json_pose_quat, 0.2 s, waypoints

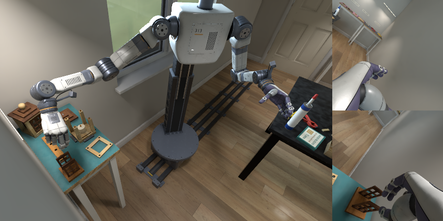R 462 -699 163, 20 -18 -96, 86 50 9, 20, tips 15 30 124, 23 64 125, 6 64 125, -10 40 66, -21 39 59. L 528 206 319, 69 -71 -13, -72 -69 -1, 96, tips 15 12 123, 21 -106 124, 4 -106 125, -13 -107 122, -28 -104 102. Base. Camera 971 -423 815, -68 21 -70, 22 97 8
{"right": {"position": [0.462, -0.699, 0.163], "rotation": [0.134, 0.497, 0.857, -0.025], "gripper": 0.020, "thumb": [0.015, 0.030, 0.124], "index": [0.023, 0.064, 0.125], "middle": [0.006, 0.064, 0.125], "ring": [-0.010, 0.040, 0.066], "little": [-0.021, 0.039, 0.059]}, "left": {"position": [0.528, 0.206, 0.319], "rotation": [0.254, 0.692, -0.297, 0.607], "gripper": 0.096, "thumb": [0.015, 0.012, 0.123], "index": [0.021, -0.106, 0.124], "middle": [0.004, -0.106, 0.125], "ring": [-0.013, -0.107, 0.122], "little": [-0.028, -0.104, 0.102]}, "base": [0.000, 0.000, 0.000]}

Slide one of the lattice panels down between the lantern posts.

{"right": {"position": [0.475, -0.706, 0.152], "rotation": [0.140, 0.446, 0.883, -0.028], "thumb": [0.015, 0.029, 0.124], "index": [0.023, 0.065, 0.125], "little": [-0.021, 0.039, 0.060]}}
